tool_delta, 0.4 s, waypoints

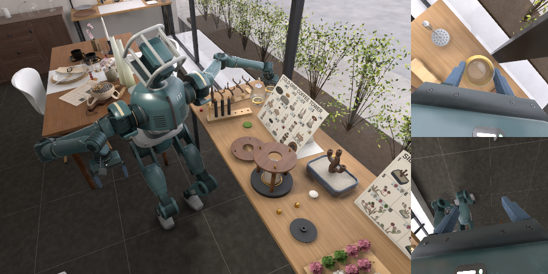R -439 837 726, 0 100 0, -88 0 -47, 97. L 383 987 1625, 25 88 40, 84 1 -55, 62. Base. Camera 1053, -4 66 75, 100 7 0

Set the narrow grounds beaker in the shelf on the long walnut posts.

R500500500 L502500495500500500490
